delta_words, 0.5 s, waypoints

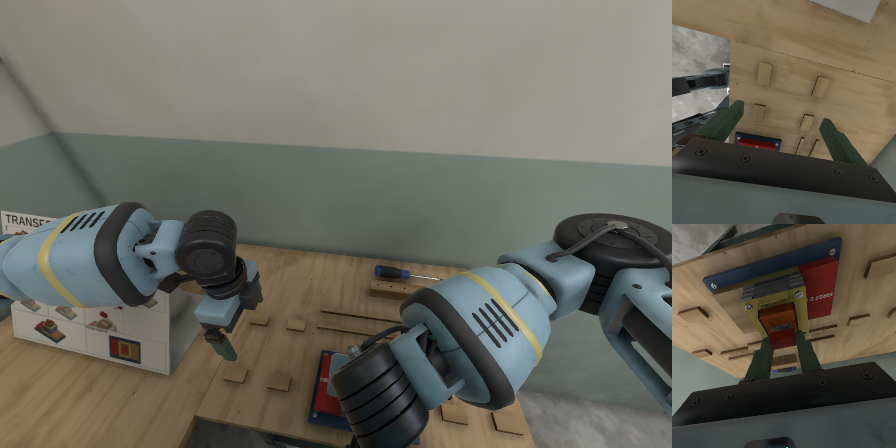R 55 455 169, 8 90 43, -99 1 17, 31. L -175 432 244, -1 100 1, 15 0 99, 106. Head 0 38. Camera 564, 0 62 79, 100 0 0

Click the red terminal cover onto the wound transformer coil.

R right 1 down 18 away 2 tipnear 1 close 11 L down 1 away 1 tipaway 0
